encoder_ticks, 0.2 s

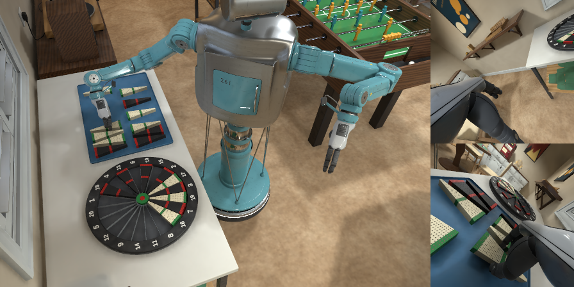R joints -16 41 42 83 82 -83 -78, 286 -553 27, 0 0 -100, 76 65 0, 21, tips 15 22 124, 16 72 125, 6 43 74. L joints -52 70 72 140 72 -73 33, 353 399 271, 0 0 -100, -100 0 0, 96, tips 15 12 123, 21 -106 124, 4 -106 125. Torso joints 303. Base. Camera 1184 243 1149, -64 -20 -74, -32 95 3
1870,2515,2526,2989,2976,1105,1163,21,15,22,124,16,72,125,6,43,74,1453,2848,2868,3642,2871,1219,2420,96,15,12,123,21,-106,124,4,-106,125,303,0,0,2048

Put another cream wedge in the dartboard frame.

1870,2515,2525,2988,2975,1107,1163,19,15,24,124,15,70,125,6,43,74,1453,2848,2868,3642,2871,1219,2420,96,15,12,123,21,-106,124,4,-106,125,303,0,0,2048
